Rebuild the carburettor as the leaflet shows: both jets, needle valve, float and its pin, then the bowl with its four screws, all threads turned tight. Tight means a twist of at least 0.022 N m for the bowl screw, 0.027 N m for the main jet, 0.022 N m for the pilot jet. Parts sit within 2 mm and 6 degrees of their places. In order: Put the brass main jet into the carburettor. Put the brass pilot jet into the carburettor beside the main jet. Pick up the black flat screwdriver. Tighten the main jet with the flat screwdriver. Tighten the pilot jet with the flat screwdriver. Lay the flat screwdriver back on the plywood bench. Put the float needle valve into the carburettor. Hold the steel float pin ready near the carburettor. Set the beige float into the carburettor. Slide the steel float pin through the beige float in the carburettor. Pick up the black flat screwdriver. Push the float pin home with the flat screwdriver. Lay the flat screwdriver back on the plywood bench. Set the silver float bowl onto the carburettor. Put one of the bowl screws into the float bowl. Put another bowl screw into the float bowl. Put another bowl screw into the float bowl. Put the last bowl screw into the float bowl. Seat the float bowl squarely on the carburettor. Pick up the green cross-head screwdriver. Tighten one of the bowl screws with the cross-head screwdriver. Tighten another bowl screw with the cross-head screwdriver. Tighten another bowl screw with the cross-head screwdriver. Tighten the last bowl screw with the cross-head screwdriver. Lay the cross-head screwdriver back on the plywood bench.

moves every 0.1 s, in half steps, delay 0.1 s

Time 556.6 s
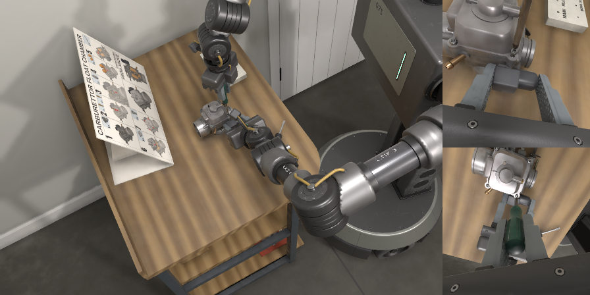C560 R471755437500600500529500596018e494658491 L474791437460558571587500549050e523719337

R500500500500372500500e500500500
R500500500500374502500e498502502
R500498500500374502500e498502502
R500500500500372500500e500500500
R500500500500372500500e502498498
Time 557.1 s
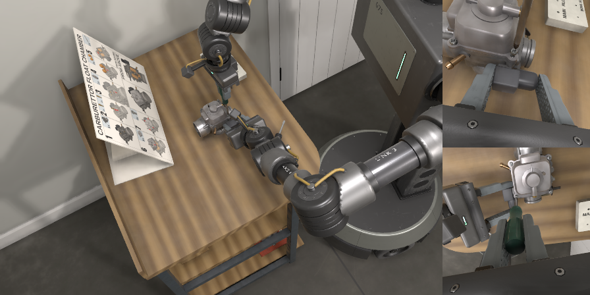C560 R471755437500600500438500578018e494658491 L473791437460558572587500549050e523719336

R500500500500374500500e500500500
R500498500500374502500e502498498
R500498500500374500500e500498498
R500500500500374500500e498504502
R500500500500380500500
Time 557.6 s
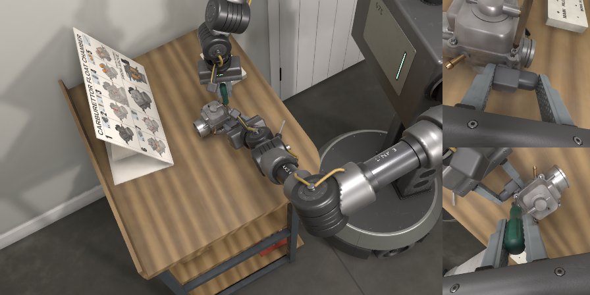C560 R471755437500600500401500483018e494657490 L473791437460558571587500549050e523719336

R500500502500420500500
R502498500500464500500
hold
R500502500
hold
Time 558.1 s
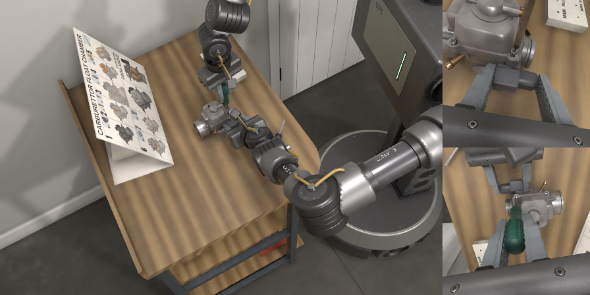C560 R471755437500600499419500441018e495657490 L473791437460558571587500549050e523719336

R500502500
R500504500
R502508500
R500508500
hold
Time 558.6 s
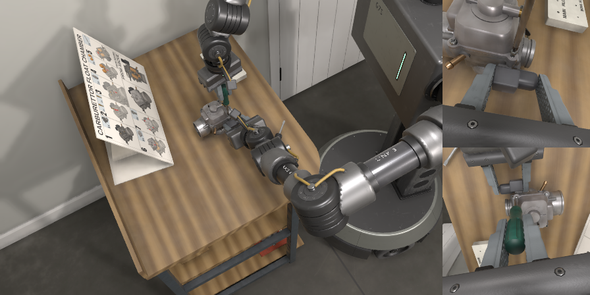C560 R471756437500600500419500441018e494658490 L474791437460558571587500549050e523719336

hold
hold
R502502500500546500500
R502504500500594500500
R500504500498624500500
R500504500498628500500
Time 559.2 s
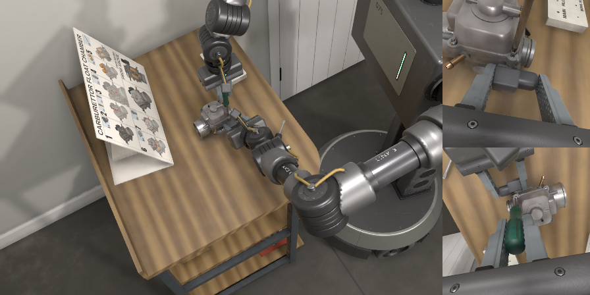C560 R471756437499600500403499476018e492661491 L474791437460557572587500549050e523719336

R500504500498628500500
R500504500498628498500
R500504500498630498500
R500504500498630498500
R502504500500628500500e489522506
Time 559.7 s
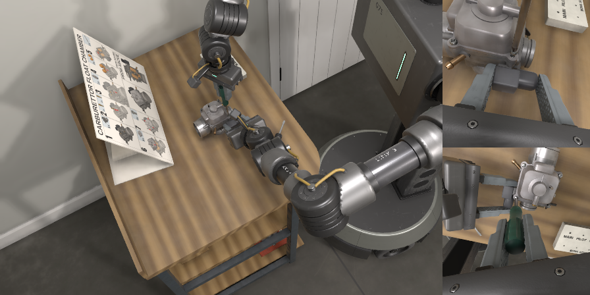C560 R471756437500600500425500566018e489666493 L474791437460557572587500549050e523719336

R502504500500628500500e491516503
R502504500500628500500e498504502
R502504500498630498500
R502504500498630498500e500500500
R500504500498628498500
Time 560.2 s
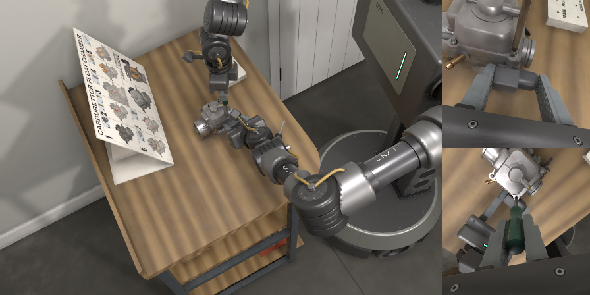C560 R471756437499600500532500595018e487670494 L474791437460557572587500549050e523719336

R502504500498626498500e502496498
R502504498498626498500
R502504498500626500500e502496498
R500504498500628498500e500500498
R500504500498628498500e500498500
